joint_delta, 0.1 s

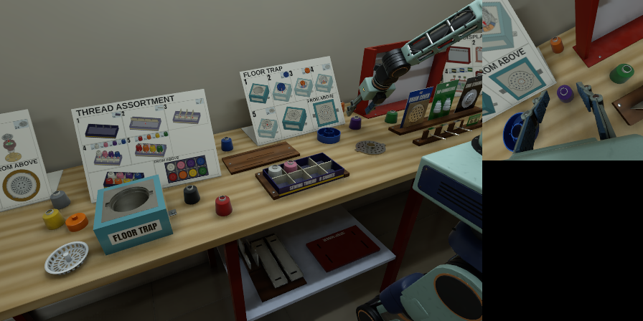R joints 60 66 57 112 -128 40 -88, 626 -164 886, 60 -15 -79, -25 -97 -1, 68. Torso joints 412. Base. Camera -217 626 1339, 81 -26 -52, -35 -93 -8

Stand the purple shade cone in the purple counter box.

R495530494482478505498500 B500500500
